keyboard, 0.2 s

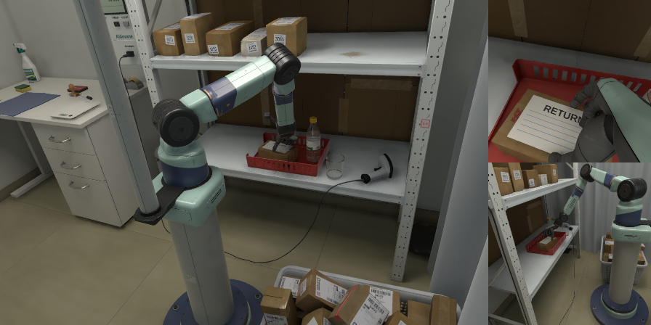R 83 817 1487, -38 88 27, 59 0 81, 48, tips 15 3 123, 15 89 124, 6 43 72, -10 41 63, -22 40 57. Camera 1396, -5 52 86, 99 10 0

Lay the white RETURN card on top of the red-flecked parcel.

> a6 r15 s11 z4 thumb -1 -2 1 index 0 3 0 middle 0 -1 1 ring 0 1 2 little 1 -1 2
